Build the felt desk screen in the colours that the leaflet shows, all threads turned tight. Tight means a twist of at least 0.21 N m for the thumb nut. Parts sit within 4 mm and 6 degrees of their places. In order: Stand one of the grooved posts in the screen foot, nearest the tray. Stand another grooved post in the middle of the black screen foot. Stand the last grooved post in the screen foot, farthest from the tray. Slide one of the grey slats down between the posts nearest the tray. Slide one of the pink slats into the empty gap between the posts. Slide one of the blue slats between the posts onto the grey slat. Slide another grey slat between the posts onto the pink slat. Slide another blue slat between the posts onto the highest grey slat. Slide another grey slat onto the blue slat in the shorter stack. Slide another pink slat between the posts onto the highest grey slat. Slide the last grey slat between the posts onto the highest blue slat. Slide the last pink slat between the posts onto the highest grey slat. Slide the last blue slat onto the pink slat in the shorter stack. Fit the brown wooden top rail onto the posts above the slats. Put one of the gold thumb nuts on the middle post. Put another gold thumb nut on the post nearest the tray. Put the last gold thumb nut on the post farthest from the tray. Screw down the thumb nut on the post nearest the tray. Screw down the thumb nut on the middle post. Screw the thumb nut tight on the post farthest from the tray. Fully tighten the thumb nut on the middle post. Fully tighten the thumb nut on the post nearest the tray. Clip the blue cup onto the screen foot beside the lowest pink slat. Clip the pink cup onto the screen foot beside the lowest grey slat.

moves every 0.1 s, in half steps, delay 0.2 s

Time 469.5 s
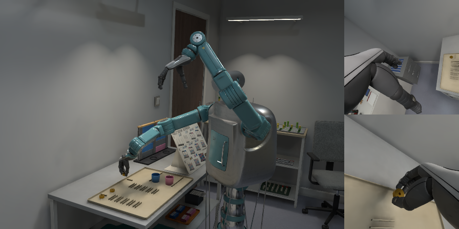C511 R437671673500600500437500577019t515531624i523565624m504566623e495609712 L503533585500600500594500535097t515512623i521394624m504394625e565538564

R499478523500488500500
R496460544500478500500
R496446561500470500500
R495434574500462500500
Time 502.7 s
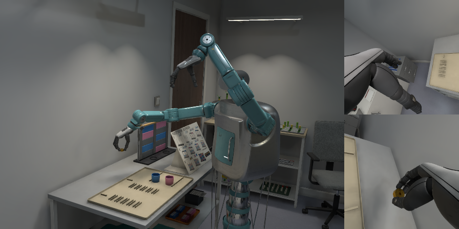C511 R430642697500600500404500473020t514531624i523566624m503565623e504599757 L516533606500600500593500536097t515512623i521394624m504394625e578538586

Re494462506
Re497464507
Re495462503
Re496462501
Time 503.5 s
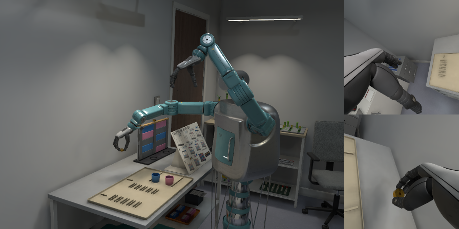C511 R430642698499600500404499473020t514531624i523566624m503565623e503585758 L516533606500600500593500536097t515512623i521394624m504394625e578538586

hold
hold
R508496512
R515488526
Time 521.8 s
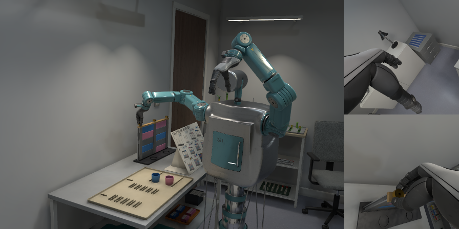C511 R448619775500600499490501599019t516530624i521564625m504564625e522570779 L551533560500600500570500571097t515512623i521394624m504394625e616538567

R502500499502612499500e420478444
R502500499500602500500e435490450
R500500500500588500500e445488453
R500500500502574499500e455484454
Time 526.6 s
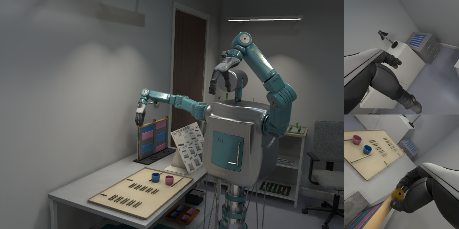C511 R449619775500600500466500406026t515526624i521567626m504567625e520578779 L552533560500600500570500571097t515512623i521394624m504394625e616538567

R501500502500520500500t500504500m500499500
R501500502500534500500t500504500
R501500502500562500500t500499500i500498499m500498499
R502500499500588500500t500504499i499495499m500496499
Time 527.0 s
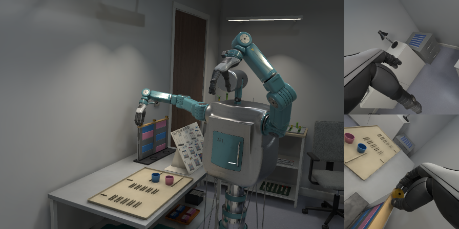C511 R449619775500600500447500415022t515529624i521568626m504566626e525578781 L551533560500600500570500571097t515512623i521394624m504394625e616538567

R502500496500596500500t501509497i499491498m500494498
R502500499501594502500t502515495i499489497m500493497
R500500500501590502500t502514496
R501500502498588501500
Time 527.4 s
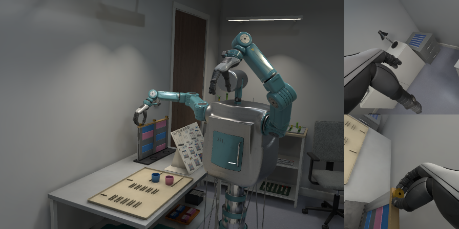C511 R449619775500600501409501459020t515530624i521565625m504565625e541571784 L552533560500600500570500571097t515512623i521394624m504394625e616538567

R501498502498582501500m500493498
R501500502500578500500
R500500500502580499500e475444473
R501500502502588499500e469490490
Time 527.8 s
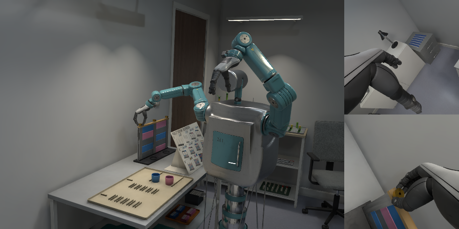C511 R449619774500600500403500525019t516530624i521565625m504565625e543551778 L551533560500600500570500571097t515512623i521394624m504394625e616538567

R499500503500594500500
R499500503500602500500
R499500503502610499500e414498475
R499500503503612501500
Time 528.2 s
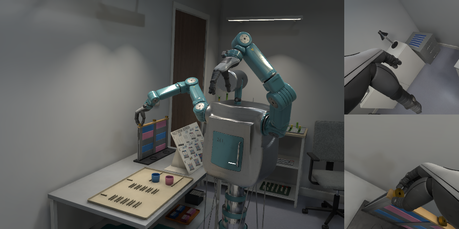C511 R449619774500600499435501576019t516530624i521565625m504564625e533548775 L552533560500600500570500571097t515512623i521394624m504394625e616538567

R501498502503612501500t499513496
R501498502502610499500e413524464
R501498502501608497500
R502498503502606499500e426518455
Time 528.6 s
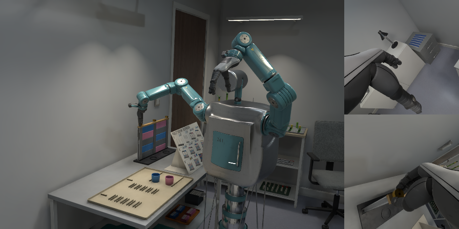C511 R448619775500600500511500599019t516529624i521564625m504564625e514552769 L551533560500600500570500571097t515512623i521394624m504394625e616538567

R504498502500604500500e431500443
R504498502502606499500e434500436
R503498501502598499500e440512442
R503498501500560500500
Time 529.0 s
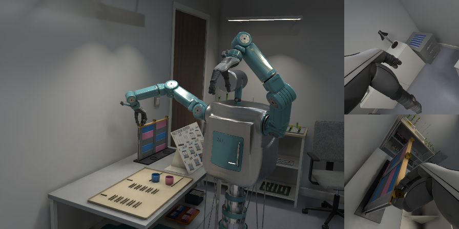C511 R448619775501600500583499555019t515529624i521563625m504563625e499555758 L551533560500600500570500571097t515512623i521394624m504394625e616538567

Rt501515496i500493498m501495498
R502498499500502500500
hold
hold
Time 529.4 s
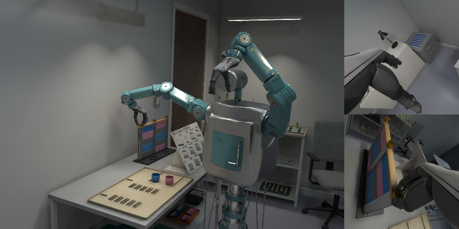C511 R448619775501600500592500539019t515529624i522563625m505564625e494557754 L551533560500600500570500571097t515512623i521394624m504394625e616538567

Rt500511498i499495499m500496499e501490493
R500498500501496502500t500503500i500499500m500499500
R500498500501492502500t500499500i500501500m500501500
R500498500500488500500t500499500i500501500m500501500
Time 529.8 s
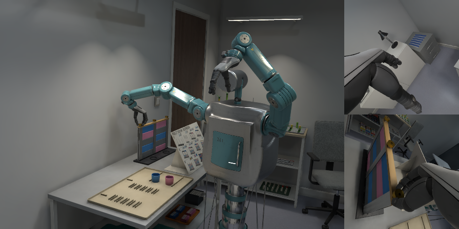C511 R448619775500600500592500540021t515528625i522564625m505564626e494556753 L552533560500600500570500571097t515512623i521394624m504394625e616538567

R500498500500476500500t500498499i500502499m500502499
R500498500500460500500t500498500i500502500m500503500
R500498500500428500500t500494500i500506500m500507500e535448505
R500498500500398500500
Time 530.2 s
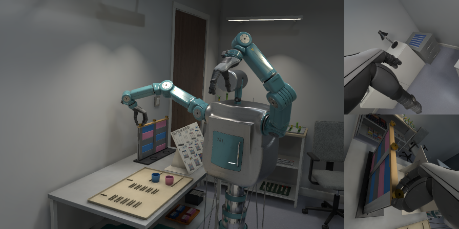C511 R448619775500600500584500555025t515526624i522566625m505566625e496553754 L551533560500600500570500571097t515512623i521394624m504394625e616538567

R502498499500384500500t500496500
R502498499500380500500i499502500
R502500499500380500500
R503502498497380499500
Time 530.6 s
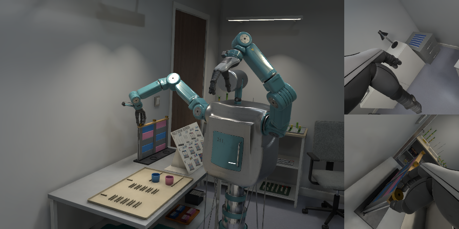C511 R448618775500600501518499598035t515521624i522571625m504572626e510540757 L552533560500600500570500571097t515512623i521394624m504394625e616538567

R503502498497382499500
R502500499498384501500e588496537
R501500497500396500500
R501500497500410500500
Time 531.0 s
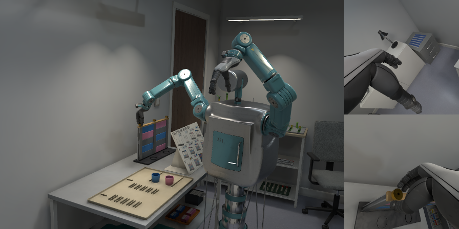C511 R449618775500600500436500577036t515521624i521572625m504572626e529536765 L552533560500600500570500571097t515512623i521394624m504394625e616538567

R500500500498420501500
R499498503499424503500e548562551
R499498503501426502500
R500500500502426499500
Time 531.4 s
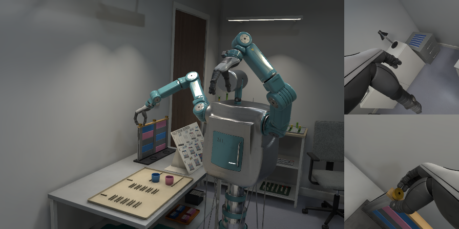C511 R449618775500600500403500526036t515521624i521572625m504572626e540543774 L552533560500600500570500571097t515512623i521394624m504394625e616538567

R500502500502426499500
R499500498500424500500
R501500502500422500500
R501500502500420500500
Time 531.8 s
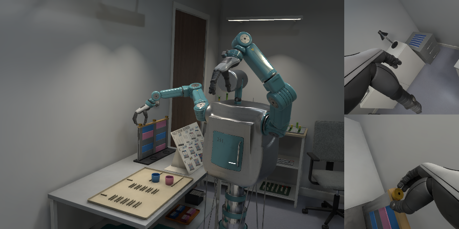C511 R449618775500600500404500473036t515521624i521572625m504572626e543564783 L552533560500600500570500571097t515512623i521394624m504394625e616538567

R498500501502416499500
R498500501503414501500
R500500500501432502500
R501502502500458500500
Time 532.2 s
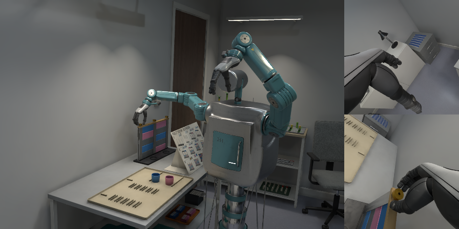C511 R449618775499600499442499419036t515521624i521572625m504572626e531576783 L551533560500600500570500571097t515512623i521394624m504394625e616538567

R501502502502480499500
hold
hold
hold
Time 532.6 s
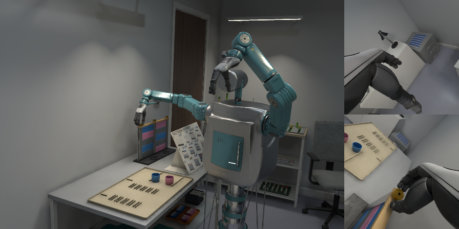C511 R449618775499600500453499412036t515521624i521572625m504572626e525577781 L552533560500600500570500571097t515512623i521394624m504394625e616538567

hold
Rt500505500i500497500m500495499
R500500500500502500500i500496500m500494499
R500500500500504500500t500505500
Rt500504500i500496500m500495500
R500500500500506500500t500504500i500496500m500496500
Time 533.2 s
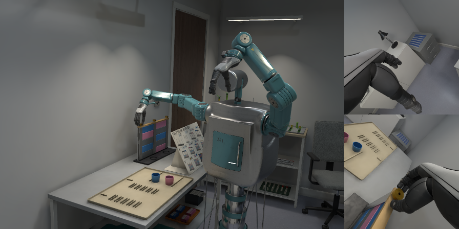C511 R449618775500600500452500412027t515526624i521568625m505567625e526577781 L552533560500600500570500571097t515512623i521394624m504394625e616538567

R500500500500512500500t500504500i500496500m500501500
R501500502500522500500t500504500i500501500
R501502502500534500500t500504499i500498499m500498499
R500502500500558500500t501508497i500494498m500495499
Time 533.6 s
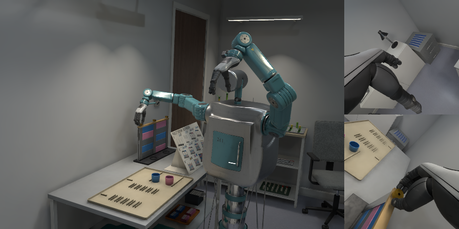C511 R449618775500600500446500416023t515528625i521566625m504566625e528576782 L552533560500600500570500571097t515512623i521394624m504394625e616538567

R500500500500582500500t501505498m500496499
R502500499500590500500t502506499
R501498497500588500500t502507499i499493499m500498500e544418489
R501498497500582500500t502509498i499492498
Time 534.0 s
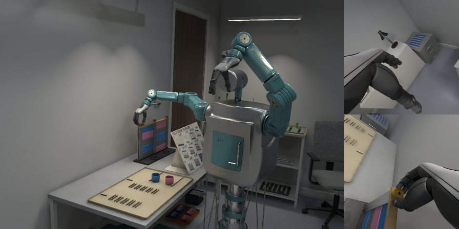C511 R449619775500600501410500457020t515530624i521566625m504564625e541569784 L552533560500600500570500571097t515512623i521394624m504394625e616538567

R499500498498580501500t503511497i499491498m500496499
R500500500499576503500t503513496i500490497
R500498500501574502500
R499500498500576500500t502514496i499488497m500495499e460436454
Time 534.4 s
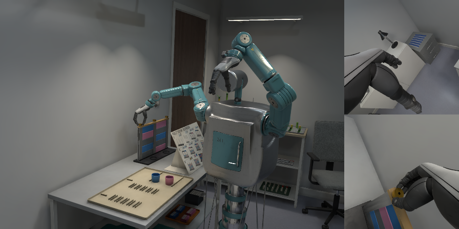C511 R449619775500600500401500514019t515531624i521566625m504564625e542547776 L552533560500600500570500571097t515512623i521394624m504394625e616538567

R499500498499586498500e454468468
R497500499498596501500t503514496
R498500501501604502500
R498500501501606502500
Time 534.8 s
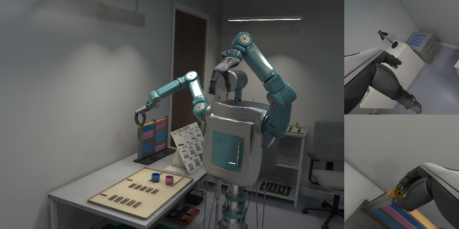C511 R449619774501600500427500568019t515530624i521565625m504563625e531537768 L552533560500600500570500571097t515512623i521394624m504394625e616538567

R498500501500606500500
R498500501500606500500
R498500501500606500500
R498498501500604500500e426536471
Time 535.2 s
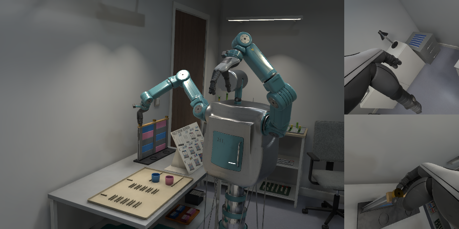C511 R449619774500600500495500600019t515530624i521565625m504562625e515539761 L552533560500600500570500571097t515512623i521394624m504394625e616538567

R498498504500604500500
R498500504500604500500e437552474
R499500503500606500500e442550466
R499498503500596500500e445542460
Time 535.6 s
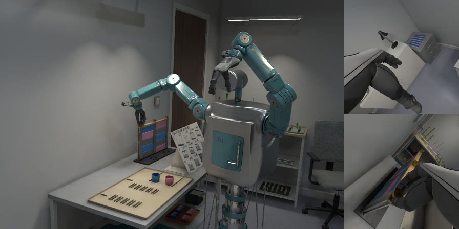C511 R448619775501600500566499575019t514530624i521565625m504562625e500548755 L552533560500600500570500571097t515512623i521394624m504394625e616538567

R499498503501558502500
hold
hold
R499498503498500501500
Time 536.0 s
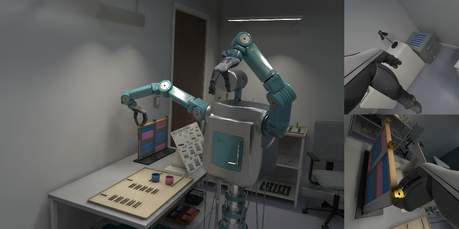C511 R448619775501600501592499539019t514530624i521565625m504562625e493554750 L551533560500600500570500571097t515512623i521394624m504394625e616538567

hold
hold
Rt503511497i500493498m500498499
R499498503500496500500t501503500i500498500m500499500
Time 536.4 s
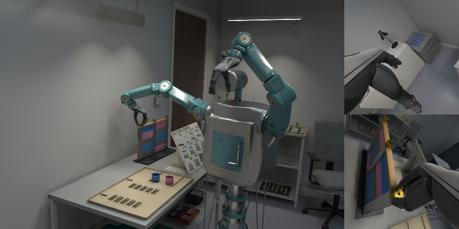C511 R448619775501600500592499538019t514530624i521565625m504562625e493554750 L552533560500600500570500571097t515512623i521394624m504394625e616538567

R499498503500492500500t500499500i500501500m500501500
R499498503499488503500t500499500i500502500m500502500
R499498503499478503500t500499500i500502500m500503500
R498498501500462500500t500498500i500502500m500503500
R499498498500428500500t501495500i500506500m500508500e532446500
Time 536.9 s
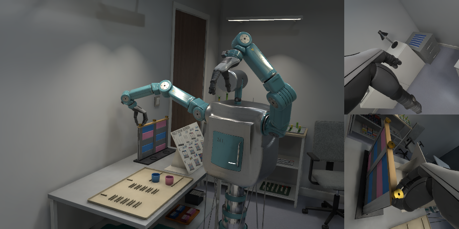C511 R448619775500600500590500544023t514527625i521566625m504564625e494552751 L552533560500600500570500571097t515512623i521394624m504394625e616538567

R499500498498398501500t501493500i500505500
R502498499498386501500t501496500
R502498499500384500500
R503500498500392500500
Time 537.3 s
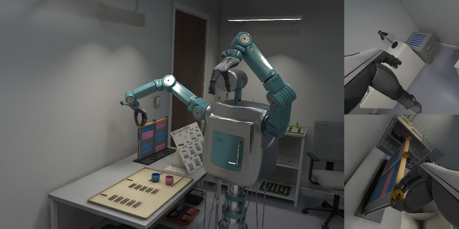C511 R448618775500600500541500591036t515521625i521572626m504572625e504540752 L552533560500600500570500571097t515512623i521394624m504394625e616538567

R503502498500400500500
R502502499500400500500e574478529
R502500499498400501500
R502500499498402501500
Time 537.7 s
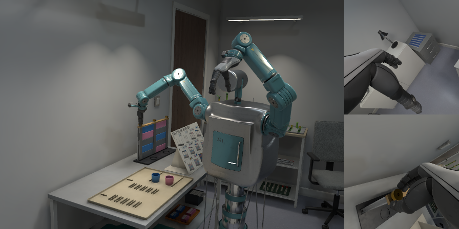C511 R449618775500600501474499597036t515521625i521572626m504572625e520533758 L552533560500600500570500571097t515512623i521394624m504394625e616538567

R502500499500406500500
R500500500500414500500
R498498501500422500500
R498500501500426500500e552574563
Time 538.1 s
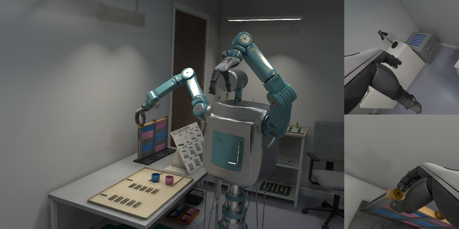C511 R449618775500600500417500556036t515521625i521572626m504572625e534535767 L552533560500600500570500571097t515512623i521394624m504394625e616538567

R501500502500426500500
R501502502500426500500
R500500500500424500500
R499500498500420500500
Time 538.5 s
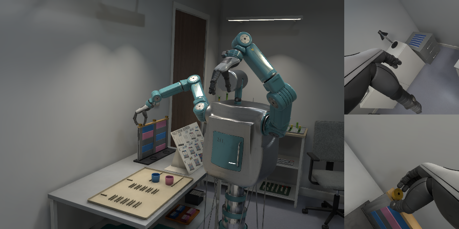C511 R449618775500600500400500499036t515521625i521572626m504572625e543553779 L552533560500600500570500571097t515512623i521394624m504394625e616538567

R500500500502418499500
R501500502503416501500
R498498501501412502500
R498500501500424500500
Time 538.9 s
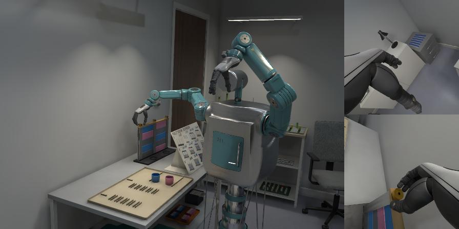C511 R449618775500600500417500444036t515521625i521572626m504572625e538572784 L552533560500600500570500571097t515512623i521394624m504394625e616538567

R500502500500450500500
R500502500502474499500
R501500502502490499500
hold
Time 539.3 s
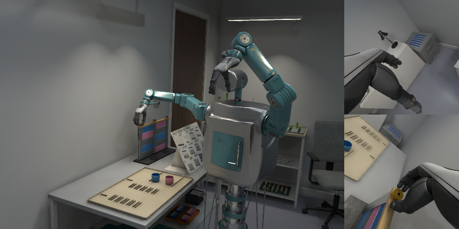C511 R449619775499600499445499417036t515521625i521572626m504572625e528576782 L551533560500600500570500571097t515512623i521394624m504394625e616538567

hold
hold
Rt500507500i500494500m500495500
R500500500500502500500
Rt500507500i500494500m500495500
